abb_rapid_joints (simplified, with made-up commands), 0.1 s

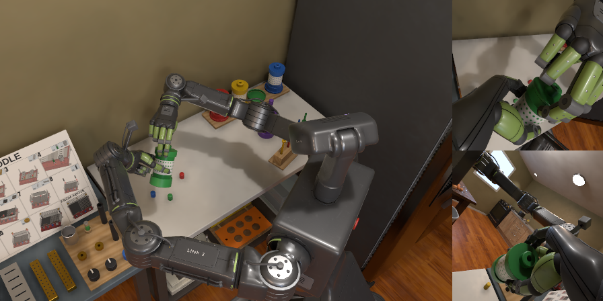R joints 71 19 -44 51 127 -95 -79, 530 -47 1092, -18 60 -78, -32 71 62, 65, tips 14 6 124, 24 87 126, 7 85 125, -10 40 66, -22 39 60. L joints 90 18 -90 59 127 -75 29, 518 -14 1048, -73 -40 -55, -68 49 54, 52, tips 14 -14 124, 24 -80 125, 7 -81 125, -10 -43 56, -22 -42 51. Torso joints 442. Base. Camera -28 694 2148, 28 -60 -75, -88 -48 5
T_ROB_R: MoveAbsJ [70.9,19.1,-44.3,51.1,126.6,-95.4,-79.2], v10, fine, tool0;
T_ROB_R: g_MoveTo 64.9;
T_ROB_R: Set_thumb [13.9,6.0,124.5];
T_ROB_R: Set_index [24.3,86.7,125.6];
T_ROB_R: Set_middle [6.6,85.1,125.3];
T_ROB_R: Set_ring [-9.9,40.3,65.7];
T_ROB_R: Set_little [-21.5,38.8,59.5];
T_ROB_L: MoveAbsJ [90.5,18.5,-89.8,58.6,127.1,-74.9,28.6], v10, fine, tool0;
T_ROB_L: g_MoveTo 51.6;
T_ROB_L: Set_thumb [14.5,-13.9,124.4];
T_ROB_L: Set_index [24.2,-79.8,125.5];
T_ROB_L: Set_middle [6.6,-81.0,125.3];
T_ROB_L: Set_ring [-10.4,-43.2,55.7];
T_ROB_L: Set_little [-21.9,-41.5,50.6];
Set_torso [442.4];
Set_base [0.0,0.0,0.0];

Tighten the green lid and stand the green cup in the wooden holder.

T_ROB_R: MoveAbsJ [65.8,27.8,-45.9,67.9,125.3,-77.2,-55.7], v800, fine, tool0;
T_ROB_R: g_MoveTo 45.9;
T_ROB_R: Set_thumb [17.8,46.5,116.4];
T_ROB_R: Set_index [22.3,67.2,123.6];
T_ROB_R: Set_middle [6.0,66.7,121.3];
T_ROB_R: Set_ring [-9.9,40.3,62.7];
T_ROB_R: Set_little [-20.5,38.8,56.6];
T_ROB_L: MoveAbsJ [93.9,25.0,-93.5,73.7,120.0,-62.2,41.3], v800, fine, tool0;
T_ROB_L: g_MoveTo 36.3;
T_ROB_L: Set_thumb [18.8,-61.4,106.9];
T_ROB_L: Set_index [22.2,-56.3,120.4];
T_ROB_L: Set_middle [5.6,-55.3,117.2];
T_ROB_L: Set_ring [-10.1,-42.6,55.8];
T_ROB_L: Set_little [-21.4,-41.5,50.6];
Set_torso [443.7];
